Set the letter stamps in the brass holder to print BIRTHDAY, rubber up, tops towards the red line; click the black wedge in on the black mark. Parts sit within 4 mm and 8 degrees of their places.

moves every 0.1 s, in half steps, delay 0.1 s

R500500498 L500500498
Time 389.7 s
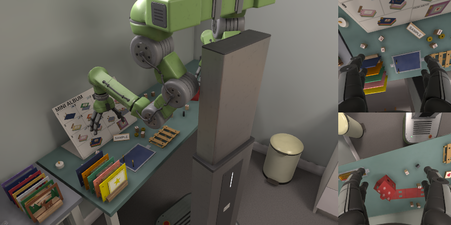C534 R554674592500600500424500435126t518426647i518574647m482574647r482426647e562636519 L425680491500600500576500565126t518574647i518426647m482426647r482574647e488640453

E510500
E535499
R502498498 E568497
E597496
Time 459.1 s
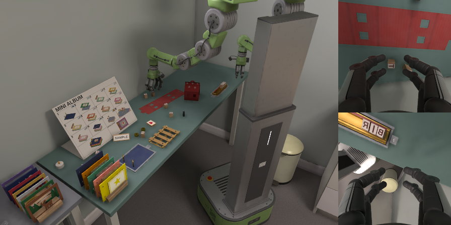C534 R627708674500600500518500598039t518473646i518528647m482527647r482473647e647638600 L471714637496600496434495425039t518528647i518472646m482472647r482527646e526639583

L502514505t500495499i500507499m500507499r500493499
L504524506t500498500i500502500m500502500r500498500
R501500498 L504532506t500497499i500504499m500504499r500496499
L503532504501502498500t500492498i500511497m500511497r500489497
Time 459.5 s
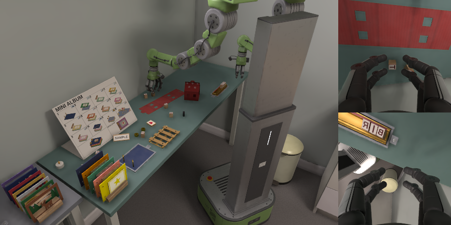C534 R627708674500600500518500598039t518473646i518528647m482527647r482473647e647638600 L471718638496600496433495426033t518525646i518476646m482476646r482524646e524638585

L503526499t500498500i500503500m500503500r500497500
L501516498t500502501i500497501m500497501r500503501
R502498496 L501506498i500494502
hold
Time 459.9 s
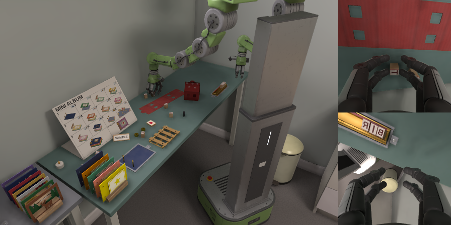C534 R627708674500600500518500598039t518473646i518528647m482527647r482473647e647638599 L472723638497600496433495426028t518523646i518479646m482479646r482521646e523638586

hold
L501498498t500498500i500502500m500502500r500498500
Lt500495500i500505500m500505500r500496500
hold
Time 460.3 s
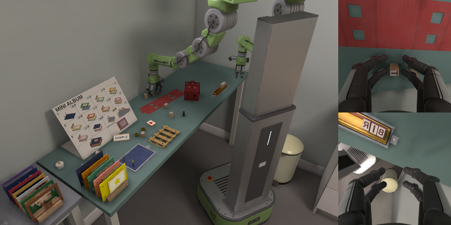C534 R627708674500600500518500598039t518473646i518528647m482527647r482473647e647638599 L472723638497600496433495426027t518522646i518478646m482478646r482522646e523638586

Lt500495500i500505500m500505500r500496500
Lt500499500i500501500m500501500r500499500
Lt500496499i500507498m500507498r500494498
Lt500491497i500514495m500514495r500487496
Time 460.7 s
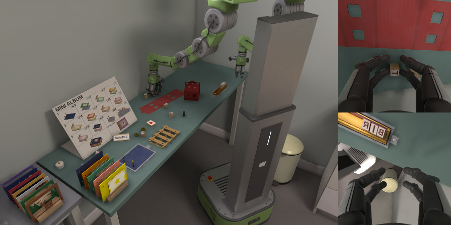C534 R627708674500600500518500598039t518473646i518528647m482527647r482473647e647638599 L471723638497600496433495426019t518518646i518483646m482482646r482519646e523638586

Lt500486495i500519492m500520492r500480493
Lt500490496
Lt500507503i500489504m500499501r500500501
hold
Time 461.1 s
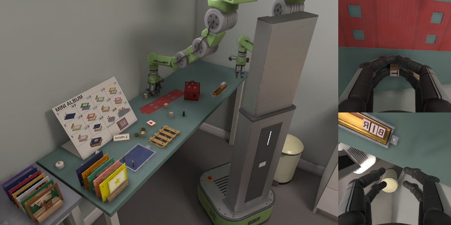C534 R627708674500600500518500598039t518473646i518528647m482527647r482473647e647638599 L471723638497600496433495426000t518509644i518495642m482484646r482517646e523638586

Lr500500501
Li500495502
Lr500498500
Lm500501500
L503494499
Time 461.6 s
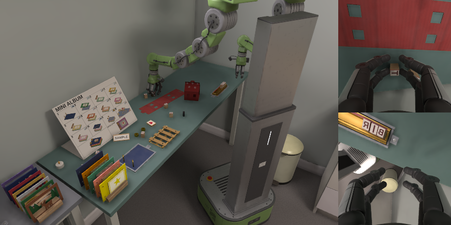C534 R627708674500600500518500598039t518473646i518528647m482527647r482473647e647638599 L471723638497600496433495426017t518516647i518483647m482482647r482518647e523638586

L503486499m500502500r500497499
L501470498
L505458498
L516446504500506500500m500503499
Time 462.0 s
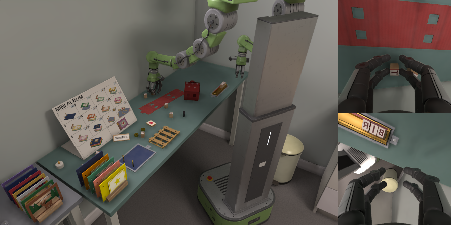C534 R627708674500600500518500598039t518473646i518528647m482527647r482473647e647638599 L472718639497600496433495426017t518516647i518483647m482482647r482517647e525638585

L537442512500514500500
L572460529499524502500r500497499
L606484544499532502500m500504499
L621500549498540499500m500504498
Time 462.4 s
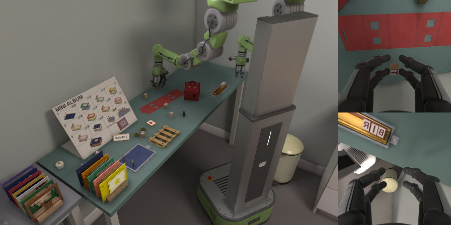C534 R627708674500600500518500598039t518473646i518528647m482527647r482473647e647638599 L486710644495600497422494438017t518516647i518483647m482482647r482517647e533641583

L623502550498546499500
L621502549501548498500
L620502546501550498500
L619502539501552498500m500504499
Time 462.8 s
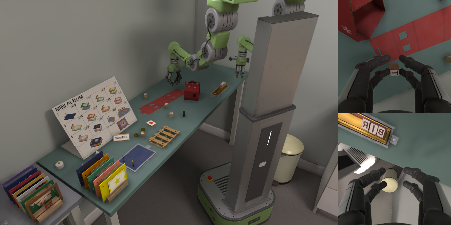C534 R627708674500600500518500598039t518473646i518528647m482527647r482473647e647638599 L512710655494600498405494470017t518516647i518483647m482483646r482518647e544643585

L621502531500552500500r500496498
L625502518500552500500
L627502505501552498500
L626502494501550498500r500496499
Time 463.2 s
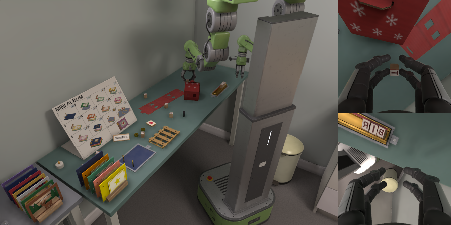C534 R627708674500600500518500598039t518473646i518528647m482527647r482473647e647638599 L539711660494600500401494508017t518516647i518483647m482482647r482517646e554645584

L627502487501550498500m500505499
L629504484499546497500
L628502486499544497500
L625502487501538498500r500495499
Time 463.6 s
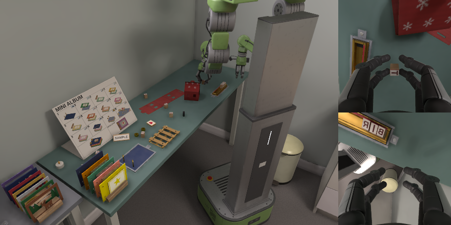C534 R627708674500600500518500598039t518473646i518528647m482527647r482473647e647638599 L567712658494600502410494542017t518516647i518483647m482483647r482518647e563646580

L618502487501532498500
L596502487498520499500
L569500492499510497500
L540500496m500505498
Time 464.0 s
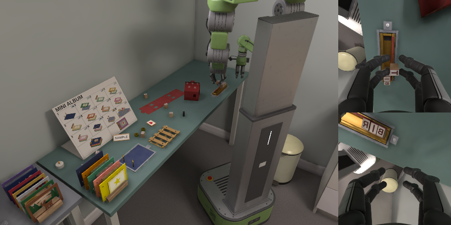C534 R628708674500600500518500598039t518473646i518528647m482527647r482473647e647638599 L588712656495600503418494557017t518516647i518483647m482483647r482517647e570646580

L520500496501500498500
L506500496
Lr500494498
hold
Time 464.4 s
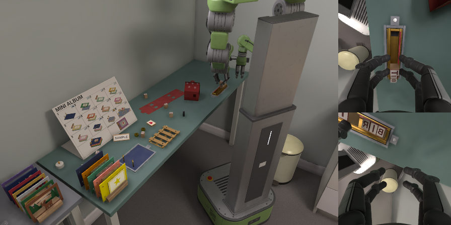C534 R627708674500600500518500598039t518473646i518528647m482527647r482473647e647638599 L591712655495600503418494557017t518516647i518483647m482483647r482517647e571646580

hold
hold
Lm500506498
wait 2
L496498498
Lr500494498
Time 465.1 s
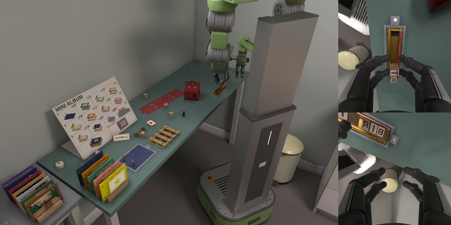C534 R627708674500600500518500598039t518473646i518528647m482527647r482473647e647638599 L591712655495600503418495557017t518516647i518483647m482483647r482517647e571646580

hold
hold
L501504498
L500510500500502500500
